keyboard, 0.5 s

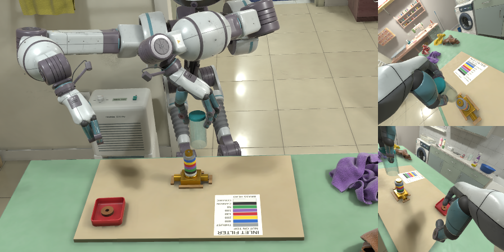R -360 903 1366, 21 97 8, 37 -1 -93, 30, tips 24 24 133, 25 93 135, 8 54 93. L -42 854 1358, 0 100 1, -97 -1 26, 46, tips 21 -26 153, 34 -92 154, 9 -93 154. Camera 1103, -4 54 84, 100 8 0

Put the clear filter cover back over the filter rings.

L> a27 f14 s6 q19 x15 thumb 1 -1 0
